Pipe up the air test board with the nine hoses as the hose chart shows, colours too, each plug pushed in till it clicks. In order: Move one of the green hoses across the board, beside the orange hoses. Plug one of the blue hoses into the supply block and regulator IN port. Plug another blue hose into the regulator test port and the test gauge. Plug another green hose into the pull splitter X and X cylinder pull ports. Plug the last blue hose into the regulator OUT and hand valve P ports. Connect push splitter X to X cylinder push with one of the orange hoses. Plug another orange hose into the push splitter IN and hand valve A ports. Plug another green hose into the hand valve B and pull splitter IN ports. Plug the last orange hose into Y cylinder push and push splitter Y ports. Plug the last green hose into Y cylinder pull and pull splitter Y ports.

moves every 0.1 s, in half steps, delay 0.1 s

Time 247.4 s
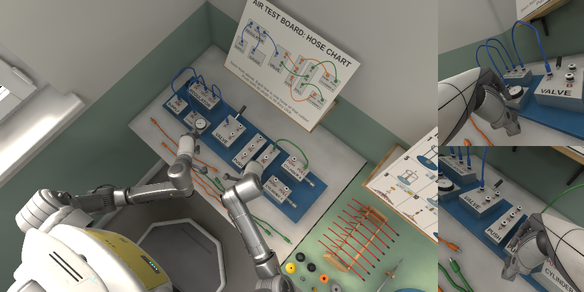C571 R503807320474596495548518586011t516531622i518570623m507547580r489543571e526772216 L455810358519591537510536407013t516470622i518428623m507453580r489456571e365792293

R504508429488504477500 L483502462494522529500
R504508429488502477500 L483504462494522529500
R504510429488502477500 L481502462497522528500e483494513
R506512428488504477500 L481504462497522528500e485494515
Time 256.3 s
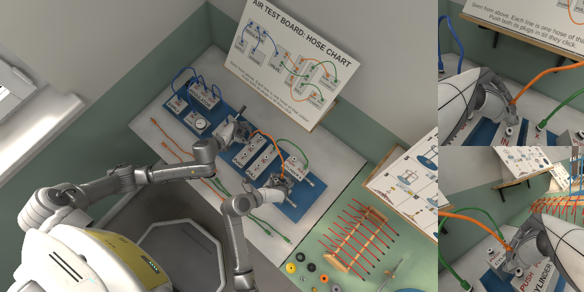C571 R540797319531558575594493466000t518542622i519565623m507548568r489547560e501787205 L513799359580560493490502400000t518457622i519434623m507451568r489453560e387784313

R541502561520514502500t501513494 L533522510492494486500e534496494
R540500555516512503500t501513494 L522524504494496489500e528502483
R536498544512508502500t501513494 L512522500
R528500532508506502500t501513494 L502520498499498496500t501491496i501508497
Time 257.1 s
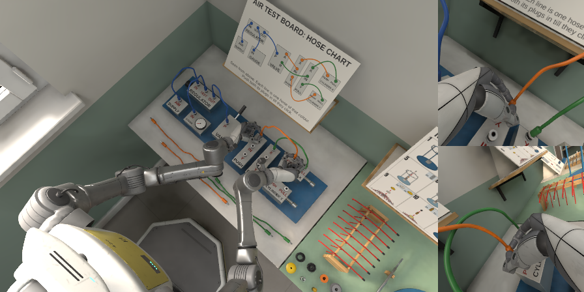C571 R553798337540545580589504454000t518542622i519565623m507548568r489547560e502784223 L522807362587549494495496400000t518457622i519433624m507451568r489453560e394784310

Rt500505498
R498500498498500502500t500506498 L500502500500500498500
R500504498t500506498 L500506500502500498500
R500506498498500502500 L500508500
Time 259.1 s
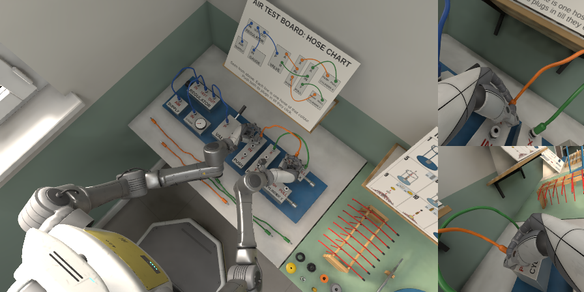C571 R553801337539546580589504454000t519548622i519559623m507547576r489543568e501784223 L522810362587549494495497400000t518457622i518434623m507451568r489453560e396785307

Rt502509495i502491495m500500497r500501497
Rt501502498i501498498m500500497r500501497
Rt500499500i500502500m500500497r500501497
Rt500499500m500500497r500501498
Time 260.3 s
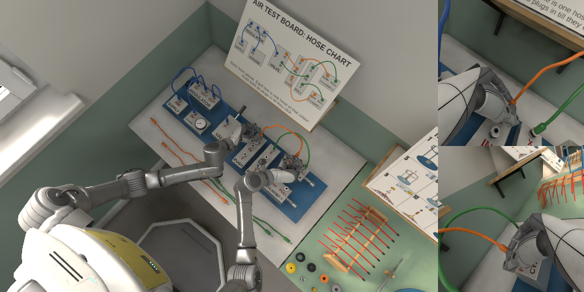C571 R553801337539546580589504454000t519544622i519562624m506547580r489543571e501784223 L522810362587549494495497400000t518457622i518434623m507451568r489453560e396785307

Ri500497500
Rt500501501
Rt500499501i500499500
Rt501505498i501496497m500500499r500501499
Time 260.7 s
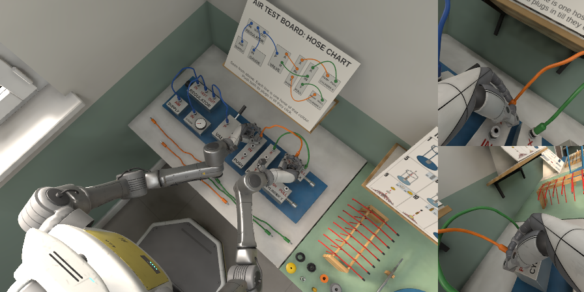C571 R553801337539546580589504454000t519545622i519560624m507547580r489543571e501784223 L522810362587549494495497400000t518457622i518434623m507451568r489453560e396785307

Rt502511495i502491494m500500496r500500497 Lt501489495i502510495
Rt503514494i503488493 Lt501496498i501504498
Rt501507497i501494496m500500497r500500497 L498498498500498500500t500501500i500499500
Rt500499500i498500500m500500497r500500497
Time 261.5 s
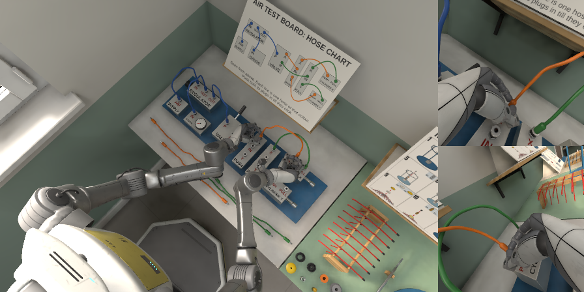C571 R553801337539546580589504454000t519546622i520560623m507547573r489544565e501784223 L522810362586550494495496400001t518459622i518432623m507451568r489453560e396784308

Rt501508497i501492496 Li499497500
Rt502512495i502488493m500500499r500501499 Lt500503500i500501500
Rt501506498i501494497m500500497r500501497 Lm500501502r500501502
Rt500499500i500501500 Lt499503500i500503500m500502507r500502506
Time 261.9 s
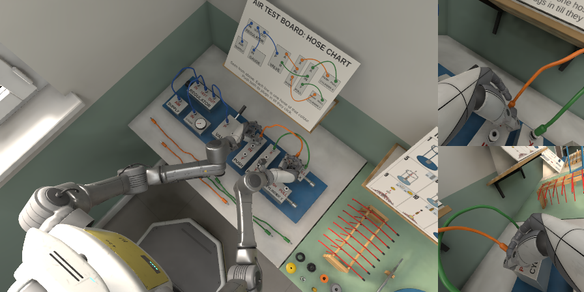C571 R553801337539546580589504454000t519548621i520559622m507548572r489545564e501784223 L523810363584554493495495400008t517464622i518429624m507451568r489453560e397783311

Rm500500498 Li500502500m500502508r500503507
Rt500499500m500500501r500500501 Lm500501508r500502507
Rm500500502r500500502 Lm500500505r500501505
Rt501505498i501495497m500500503r500499503
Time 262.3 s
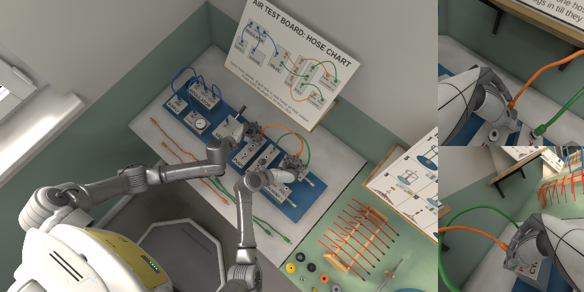C571 R553801337539546580589504454000t519546621i520560623m507548570r489546562e501784223 L523810363584554493495495400008t517466622i518432624m507453576r489456568e397783311

Rt502510496i502490495m500500501r500500501 Lt500497500i500503500m500500502r500500502
Rm500501497r500501498 L498498498t501495500i501505500
Rt500502499i500497499m500500497r500501497 Lt501495500i501505500
Rt500498501i499501501m500500497r500501497 Lt501495500i501505500
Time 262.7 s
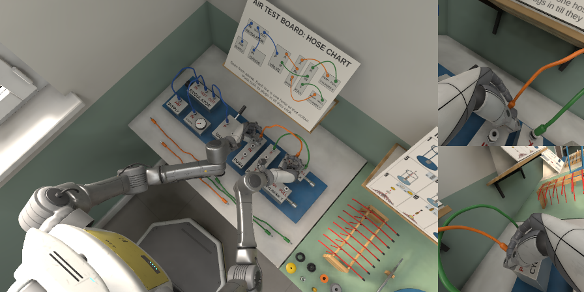C571 R553801337539546580589504454000t519548621i521559622m507548572r489545564e501784223 L523810363584554493495495400006t517465622i518433624m507454579r489456571e397783311

Rm500500501r500499500 Lt501498500i499500500
Rt500499500m500500502r500499502 Lt501491496i501509495m500499499r500500499
Rt500502499i500498499m500499504r500499503 L498502498t502481491i504519488m500500497r500500497
Rt501507497i501493496 L498510498t503473486i506527482m500500496
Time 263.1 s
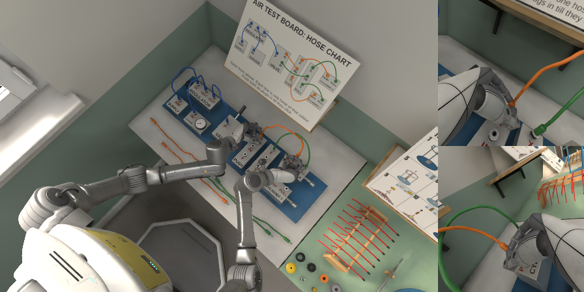C571 R553801337539546580589504454000t519546622i520560623m507548570r489545562e501784223 L523810363584554493495495400000t518461622i519436624m507453579r489456571e397783311

Rt502511495i502489494m500500499r500501500 L498516500t503474487i506525484r500500497
Rt502509496i502492495m500500497r500501497 L498520500t502474488i505524485m500500497r500500497
Rt500502499i500498499 L498522500t502475488m500500497r500500497
Rt500498501i499502501m500501497r500501497 L496520501t502475489m500500497r500500497
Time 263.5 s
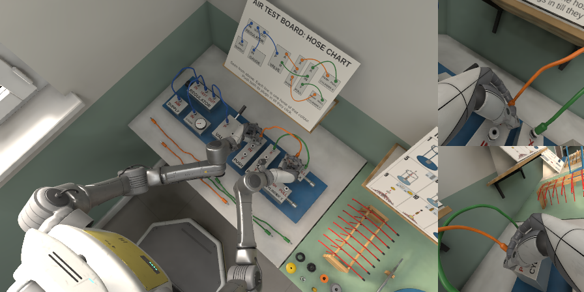C571 R553801337539546580589504454000t519548620i521559622m507547571r489546563e501784223 L523811363584554493495495400000t518460621i519437622m507453575r489456567e398783310

Rm500501500r500500501 Lt503475489m500500497r500499497
Rm500500502r500499503 L496514501t502475489m500500497r500499497
Rt500501499i500499499m500499504r500498504 L496510501t502475489m500500497r500499497
Rt501506497i501494496r500499502 L496506501t502475489m500499497
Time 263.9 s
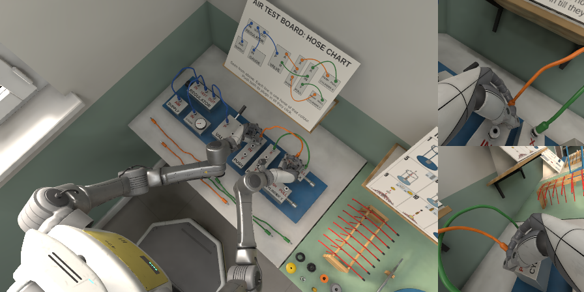C571 R553801337539546580589504454000t519546621i520561623m507548570r489546562e501784223 L523812363584554493495495400000t518460621i520438622m507453571r489456563e398783310

Rt502511495i502489494m500501500r500500499 L498502500t502475489r500499498
Rt502508497i502492496m500500497r500501497 Lt502475489m500499499
Rt500501500i500499500m500500497 Lt502475488m500499499r500498499
Rt499497501i498502501m500500497r500501498 Lt503475488
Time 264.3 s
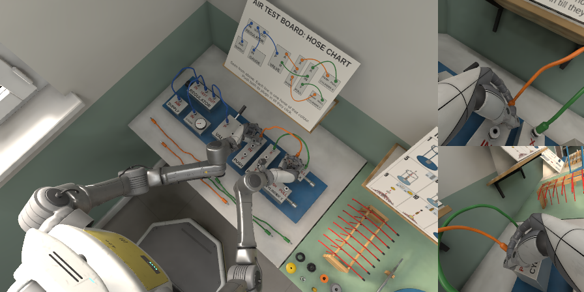C571 R553801337539546580589504454000t519548620i521559621m507548571r489545563e501784223 L523812363584554493495495400000t518460621i520438622m507452568r489455561e398783310

Ri498502501m500501500r500500501 Lt503475488
Rm500500502r500499502 Lt503475489
Rt501505498i501495498m500500504r500499503 Lt503475489
Rt502510496i502489495m500500502r500500501 Lt503475488
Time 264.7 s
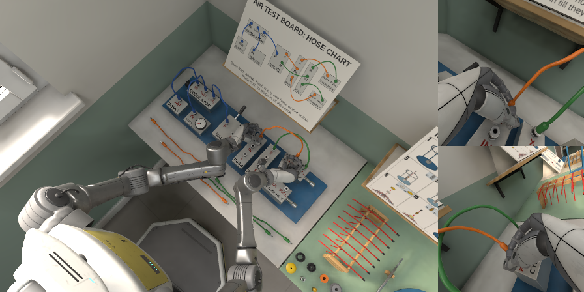C571 R553801337539546580589504454000t519545621i520561623m507548570r489546562e501784223 L523812363584554493495495400000t518460621i520438622m507451567r489453560e398783310

Rt502508497i502491496m500500501r500500501 Lt503475488
Rt500498500i500500499m500499503r500499503 Lt503475488
Rt498487501i497511501m500500506r500499506 Lt503475488
Rt497482502i497515502m500500508r500499507 Lt503475488
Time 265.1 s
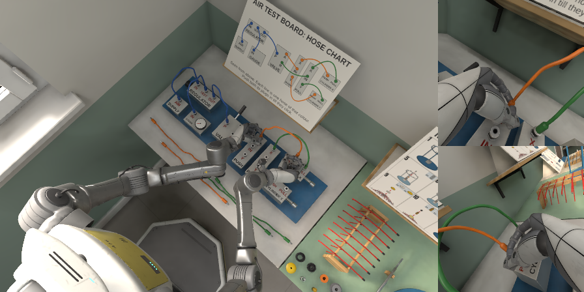C571 R553801337539546580589504454000t519547620i522558622m507548572r489545564e501784223 L523812363584554493495495400000t518460621i520437622m507451567r489453560e398783310

Rt498486501 Lt503475488
Rt499494501i499505501 Lt503475488
Ri499500500 Lt503475488
Lt503475488
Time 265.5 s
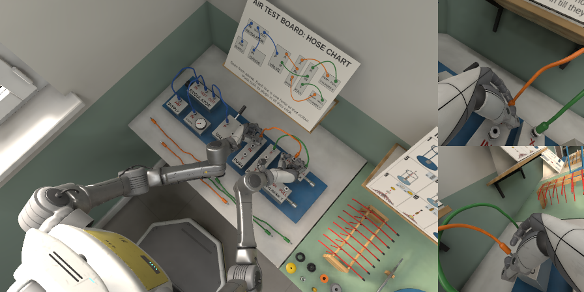C571 R553801337539546580589504454014t516530622i519573624m507547580r489544571e501784223 L523812363584554493495495400000t518460621i520437622m507451567r489453560e398783310

Ri500499500 Lt503475488
Rt500501500i500499500 Lt503475488
Ri500499500 Lt503475488
R502498500497502504500i500499500 Lt503475488
R506494503490502508500 Lt503475488i505524486
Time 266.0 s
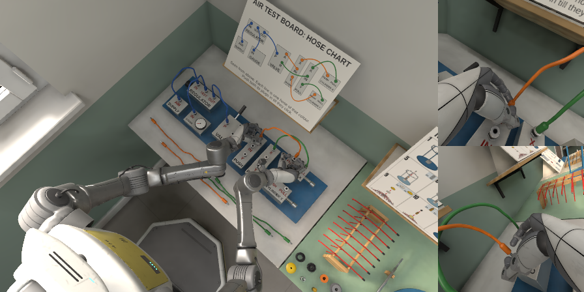C571 R553801337539546580589504454013t516531622i518572624m507547580r489544571e501784223 L523812363584554493495495400000t518460621i520437622m507451567r489453560e398783310

R507490507485504513500 Lt503475488
R509490508482506517500 Lt503475488i505524486
R508490510480506517500i500499500 L496504499t503475488
R510488510480504517500t500501500i500498500 Lt503475488
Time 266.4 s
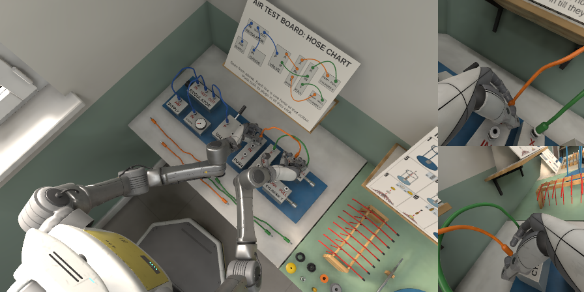C571 R555801338537556574587508451012t516531622i518571624m507547580r489544571e501783228 L523812363584554493495495400000t518460621i519437622m507451567r489453560e398783310

R509490508485504513500 Lt503475488
R505494505491502506500 Lt502475488
Lt502475488
Lt502475488
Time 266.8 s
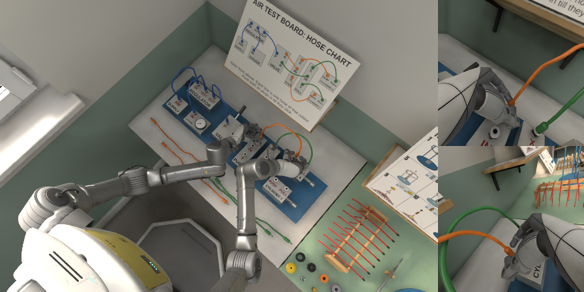C571 R556800339533566567584511448011t517532622i518570624m507547580r489544571e501781235 L523812363584554493495495400000t518460621i519437622m507451567r489453560e398783310

Lt502475488
Ri500499499 Lt502475488
Lt502475488
R502498500498498500500t500501500i500499500 Lt502475488
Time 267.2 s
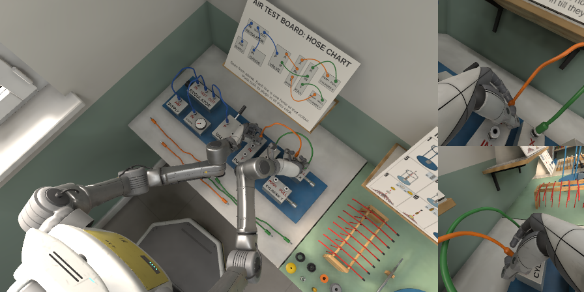C571 R556800339533567566584510447010t517532622i518570624m507547580r489544571e501780235 L523812363584554493495495400000t518460621i519437622m507451567r489453560e398783310

R502498502494498499500i500499500 Lt502475488
R502498502488496500500t500501500 Lt502475488
R501498504486496499500 Lt502475488
R503498505488496500500i500499500 Lt502475488
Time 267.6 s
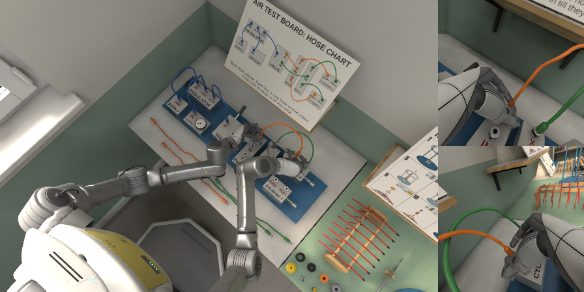C571 R556800339533570564585508448009t517532622i518569624m507547580r489544571e501780237 L523812363584554493495495400000t518460621i519437622m507451567r489453560e398783310

Ri500499500 Lt502475488
Lt502475488
Ri500499500 Lt502475488
Lt502475488
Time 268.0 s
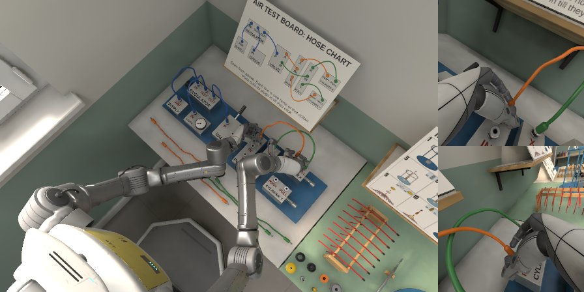C571 R556800340532573561586506448009t517533622i518568624m507547580r489544571e502779238 L523812363584554493495495400000t518460621i519437622m507451567r489453560e398783310

Lt502475488
Lt502475488
Lt502475488
Lt502475488
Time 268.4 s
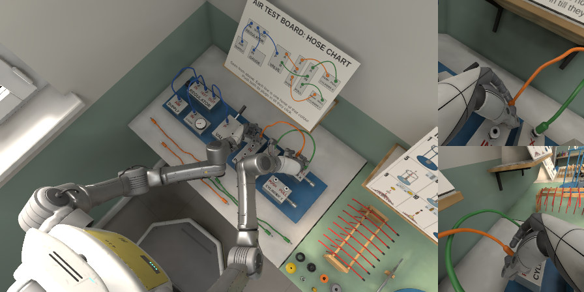C571 R556800340532573561586506449009t517533622i518568624m507547580r489544571e502779238 L523812363584554493495495400000t518460621i519437622m507451567r489453560e398783310

Lt502475488
Lt502475488
Lt502475488
Lt502475488
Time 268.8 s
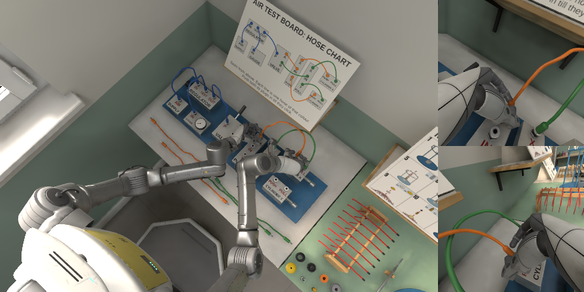C571 R556800340532573561586505449009t517533622i518568624m507547580r489544571e502779238 L523812363584554493495495400000t518460621i519437622m507451567r489453560e398783310

Lt502475488
Lt502475488
Lt502476489i505523486
Rt500497500i500504500 Lt500488496i502512495
